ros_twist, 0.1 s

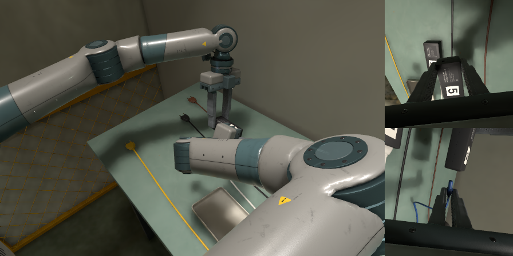R 720 37 114, 85 6 -53, 52 6 85, 11. L 726 175 123, -24 -12 -96, 97 -1 -24, 49. Camera 297 -308 663, 42 63 -65, 77 -63 -11

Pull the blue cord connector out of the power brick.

right_twist: {linear: {x: 0.027, y: 0.032, z: -0.032}, angular: {x: -0.20, y: 0.60, z: 0.14}}
right_gripper: {position: 0.000}
left_twist: {linear: {x: 0.061, y: 0.070, z: -0.064}, angular: {x: -0.01, y: -0.28, z: -0.05}}
left_gripper: {position: 0.040}
